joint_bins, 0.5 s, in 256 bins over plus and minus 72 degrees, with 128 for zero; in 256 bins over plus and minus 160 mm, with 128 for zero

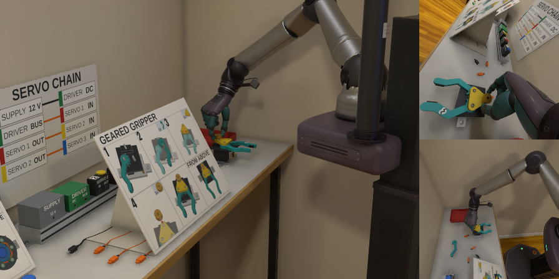R joints 30 65 36 75 4 54 -105, 587 33 85, 0 0 -100, -5 100 0, 16, tips 15 26 124, 15 68 126, 7 45 63, -10 41 56, -22 42 51. Torso joints 737. Base. Camera -795 1274 650, 72 -63 -30, -66 -75 -1

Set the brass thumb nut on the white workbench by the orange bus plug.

118 107 115 167 165 48 185 52 128 128 128 128 128 128 127 127 135 128 127 132 129 126 132 128 128 128 128
